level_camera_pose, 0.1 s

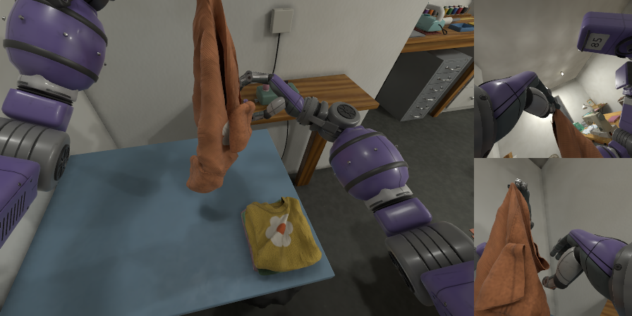R 10 270 416, -95 32 -4, -28 -74 61, 49, tips 15 15 124, 21 79 125, 4 79 125, -12 79 122. L -46 42 343, 85 43 -31, -40 90 15, 0, tips 12 -48 122, 22 -47 125, 3 -48 126, -13 -47 122. Base. Head 8 48. Camera 544, 0 74 67, 100 0 0
R502568354405532496472426561049t500500500i500500500m500500500r500500500 L488511336585543469460590515000t500500500i500500500m500500500r500500500 B500500500 E500500

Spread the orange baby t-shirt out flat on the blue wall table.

R497568354405532495472426561049 L488511336585543469460591515000t509465477i496525486m503514492
